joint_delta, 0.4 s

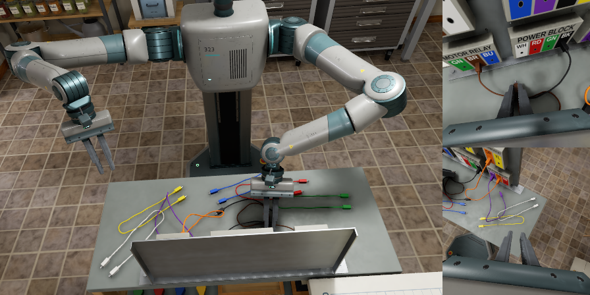R joints 119 73 -101 122 97 -84 29, 527 -384 226, 29 10 -95, 34 -94 0, 22. L joints 99 28 -119 116 47 -64 98, 658 99 23, 57 -7 -82, -12 -99 0, 11. Torso joints 684. Base. Camera 1130 -25 1002, -64 -1 -77, 4 100 -5

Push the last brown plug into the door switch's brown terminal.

R499500499501499501501500 L560512516506571497464489 T501 B500500500
